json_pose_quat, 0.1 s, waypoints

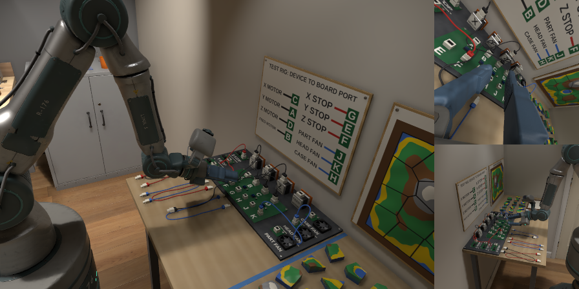R 558 219 108, 90 21 -37, 40 -70 58, 29. Base. Camera 431 -500 628, 9 87 -49, 100 -8 5
{"arm": {"position": [0.558, 0.219, 0.108], "rotation": [0.127, 0.746, 0.363, 0.544], "gripper": 0.029}, "base": [0.000, 0.000, 0.000]}

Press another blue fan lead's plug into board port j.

{"arm": {"position": [0.537, 0.200, 0.072], "rotation": [0.032, 0.795, 0.214, 0.567]}, "base": [0.000, 0.001, 0.000]}
